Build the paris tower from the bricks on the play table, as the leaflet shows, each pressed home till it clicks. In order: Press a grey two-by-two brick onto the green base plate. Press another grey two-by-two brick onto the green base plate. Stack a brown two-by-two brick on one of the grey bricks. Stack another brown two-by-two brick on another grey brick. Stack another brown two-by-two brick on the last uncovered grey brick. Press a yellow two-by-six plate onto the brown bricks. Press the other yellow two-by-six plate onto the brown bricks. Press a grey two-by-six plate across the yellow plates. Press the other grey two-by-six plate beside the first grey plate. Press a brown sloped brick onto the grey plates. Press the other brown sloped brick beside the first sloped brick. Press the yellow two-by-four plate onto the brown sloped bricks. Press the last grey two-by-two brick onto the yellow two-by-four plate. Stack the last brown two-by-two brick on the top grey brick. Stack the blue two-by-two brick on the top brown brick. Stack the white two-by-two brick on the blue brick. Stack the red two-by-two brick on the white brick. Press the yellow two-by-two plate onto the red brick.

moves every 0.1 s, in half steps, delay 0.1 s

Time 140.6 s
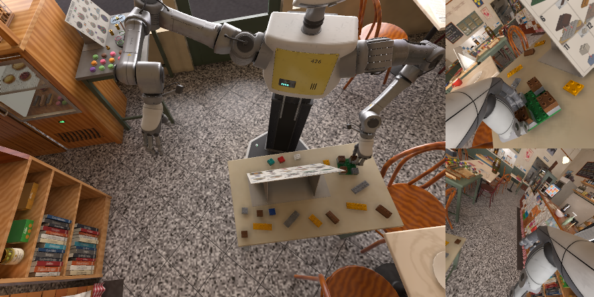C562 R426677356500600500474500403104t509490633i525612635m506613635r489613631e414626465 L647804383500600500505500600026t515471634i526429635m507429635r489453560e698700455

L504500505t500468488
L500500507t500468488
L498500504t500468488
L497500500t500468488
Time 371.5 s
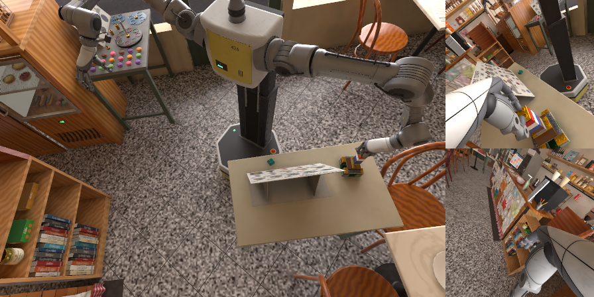C562 R342678436500600500443500418104t509490633i525612635m506613635r489613631e369628543 L642768373500600500600500495005t517464623i518433624m507451568r489453560e623645377

Lt500494497
Lt500494498
L498502501
L498506501
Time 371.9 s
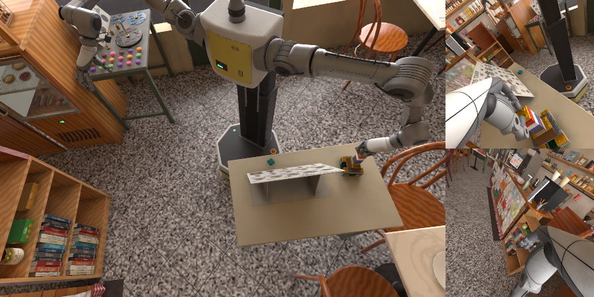C562 R342678436500600500443500418104t509490633i525612635m506613635r489613631e369628543 L641768374500600500600500495006t517464622i518434624m507451568r489454561e623645377

L498510501t500494498
L500514503t500493498
L501514502t500493498
L501514502t500493498
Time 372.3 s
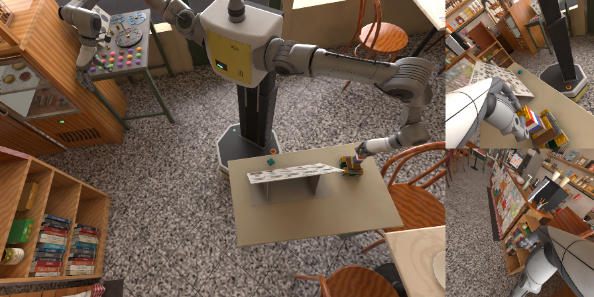C562 R342678436500600500443500418104t509490633i525612635m506613635r489613631e369628543 L641769374500600500600500495006t517465622i518434623m507451568r489454561e624646377

L501516502t500493498
Lt500493499
hold
hold
L501504502t500496499i500503499
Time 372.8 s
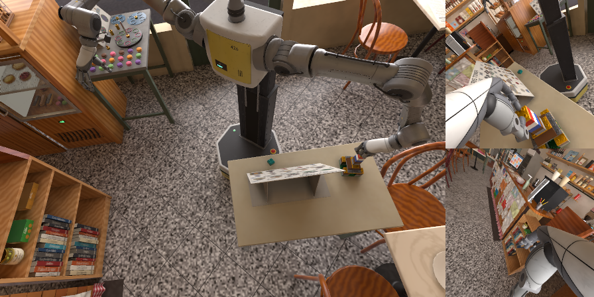C562 R342678436500600500443500418104t509490633i525612635m506613635r489613631e369628543 L641769374500600500600500495006t517465622i518434623m507451568r489454561e624647378

L501496502t500500499i500501500
L501494502t500501500i500499500
hold
Lt500502500i500498499
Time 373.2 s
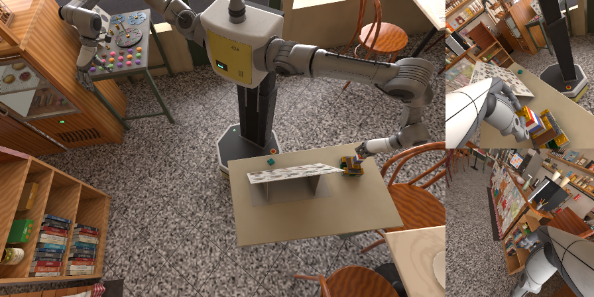C562 R343678436500600500443500418104t509490633i525612635m506613635r489613631e369628543 L642769373500600500600500495007t517466622i518434623m507451568r489454561e623646377

Lt500502500i500498500m500500501r500500501
Lt499504500i499496500m500501506r500502505
Li499496501r500501506
Lm500500506r500501506
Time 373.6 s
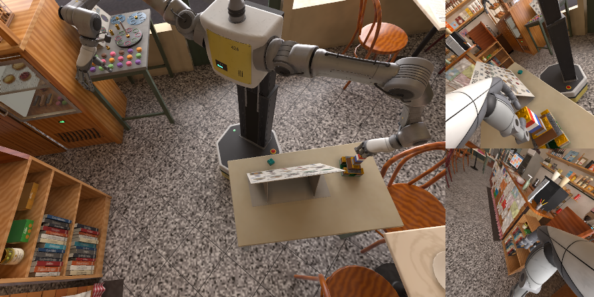C562 R342678436500600500443500418104t509490633i525612635m506613635r489613631e369628543 L641769373500600500600500495012t516469622i518430623m507452573r489456565e623646377

Lm500500506r500501505
L500494503m500501505r500501504
L500490503m500500502
L500490503m500500502
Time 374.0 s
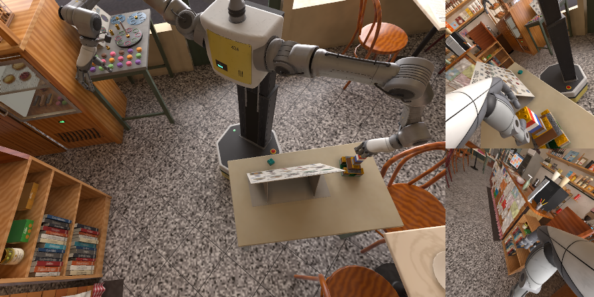C562 R343678436500600500443500418104t509490633i525612635m506613635r489613631e369628543 L641768373500600500600500495013t516470622i518428624m507453579r489456571e623645377

L500490503
hold
hold
hold
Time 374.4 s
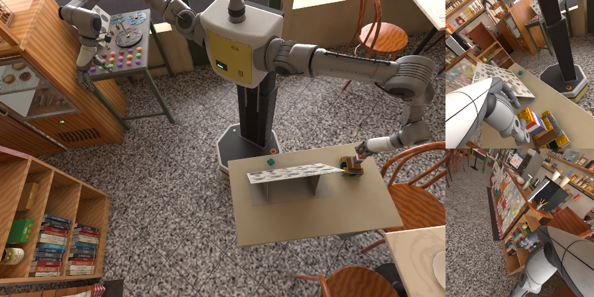C562 R342678436500600500443500418104t509490633i525612635m506613635r489613631e369628543 L641767374500600500600500495013t516470622i518428624m507453580r489456571e623644377

L501482502
L498462501t500502500i500499500
L479450496t499505500i499495500
L457448490t499508500i499492500
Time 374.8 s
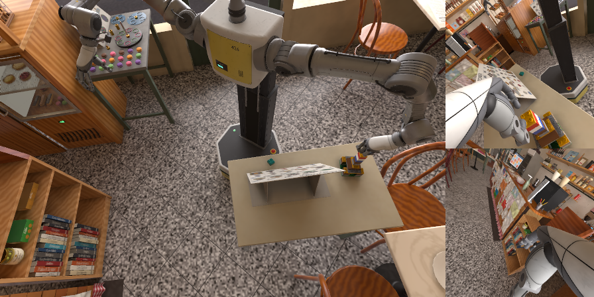C562 R343678436500600500443500418104t509490633i525612635m506613635r489613631e369628543 L640760373500600500600500495016t516472622i517427624m507453580r489456571e620638376

L431452482t498510501i499490501
L415462477
L418472477t499505501e478450504
L430478480
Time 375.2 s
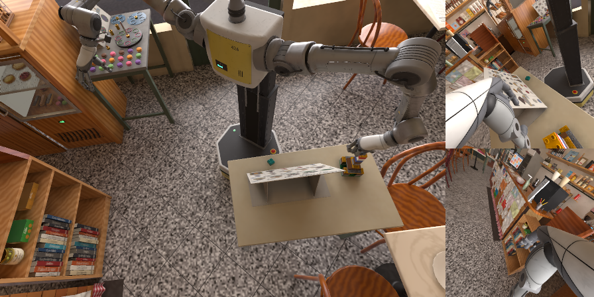C562 R342678436500600500443500418104t509490633i525612635m506613635r489613631e369628543 L623752368501600500600499495030t514481623i516417625m507452580r489456571e614624376

L445484484i500499500
L460488490
L472492493
L484494495
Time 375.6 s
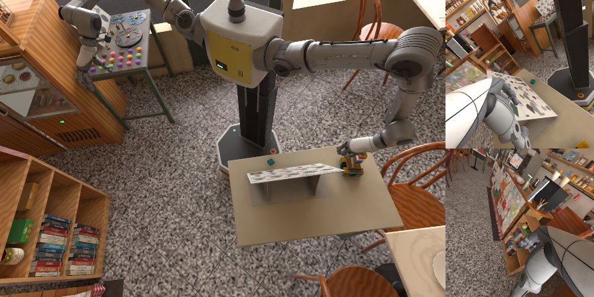C562 R342678436500600500443500418104t509490633i525612635m506613635r489613631e369627543 L614749365500600500600500495032t514482623i516416625m507452580r489456571e612620376

hold
L498498501
hold
hold
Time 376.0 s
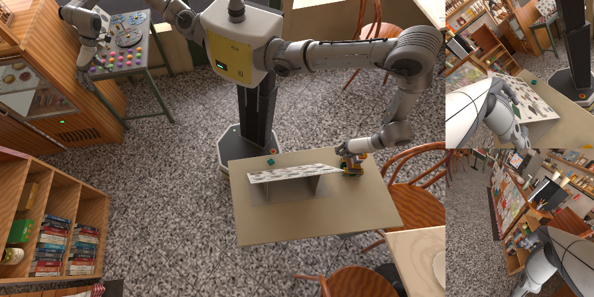C562 R342678436500600500443500418104t509490633i525612635m506613635r489613631e369627543 L613749365500600500600500495032t514482623i516416625m507452580r489456571e612619376

hold
hold
hold
hold
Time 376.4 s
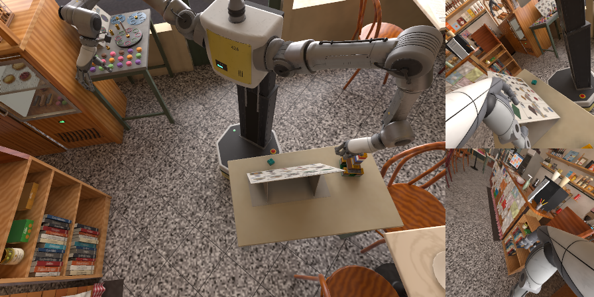C562 R342678436500600500443500418104t509490633i525612635m506613635r489613631e369627543 L613749365500600500600500495032t514482623i516416625m507452580r489456571e612619376

hold
hold
hold
hold
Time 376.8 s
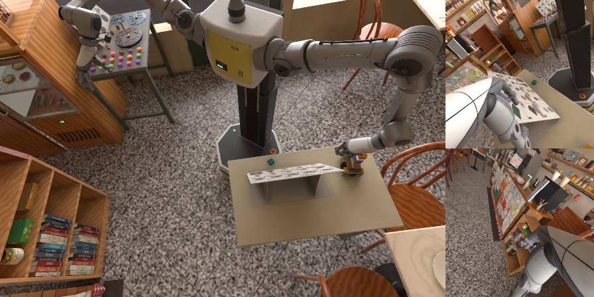C562 R342678436500600500443500418104t509490633i525612635m506613635r489613631e369627543 L613749365500600500600500495032t514482623i516416625m507452580r489456571e612619376

done
